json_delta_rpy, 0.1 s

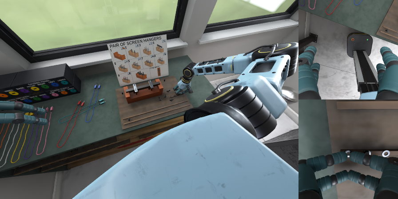R 324 -497 9, 0 0 -100, 32 95 0, 2, tips 19 -9 108, 19 10 108, -19 5 108, -19 -6 107. L 360 199 380, 0 0 -100, 0 -100 0, 112, tips 19 66 131, 19 -66 131, -19 -66 131, -19 66 131. Base. Head -36 58. Camera 107 -41 631, 42 -31 -85, -59 -81 0

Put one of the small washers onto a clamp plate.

{"right": {"position": {"x": 0.0, "y": 0.1, "z": 2.5}, "grip": 0.00}}
